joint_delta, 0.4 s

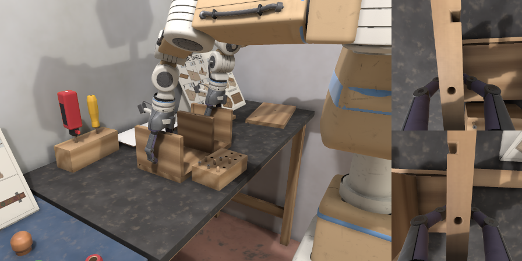R joints 91 1 -118 54 -62 8 -123, 521 -146 55, 16 0 -99, 0 -100 0, 15, tips 0 -17 145, 0 15 146. L joints 90 0 -116 51 -63 8 -124, 519 137 55, 15 0 -99, 0 -100 0, 16, tips 0 15 145, 0 -17 146. Torso joints 504. Base. Camera 1 724 430, 52 -78 -36, -83 -56 0

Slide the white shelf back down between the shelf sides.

R588550554633430491556519t500491501i500510501 L585554557638431489558519t500511501i500492500 B500500500
